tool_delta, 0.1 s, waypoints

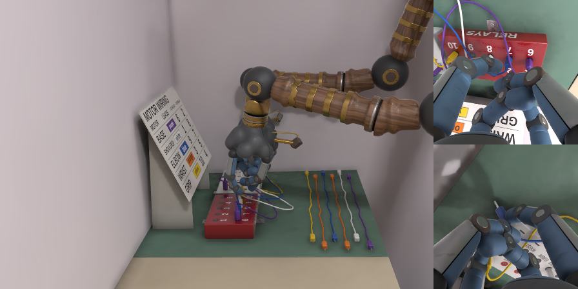R 99 552 1817, 1 100 0, -12 0 -99, 0, tips 0 17 153, 12 1 177, 0 -24 111, -16 0 179. L 45 482 1414, -16 97 21, 59 26 -76, 0, tips 0 -11 161, 20 0 179, 0 25 113, -20 0 179. Base. Camera 600, -2 25 97, 100 6 0

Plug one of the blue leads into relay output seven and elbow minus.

R498499505500500502501t500504495i497501499m500498503r505500498 L500499501501500500501t500500501i501500500m500500499r500500500 B501500500
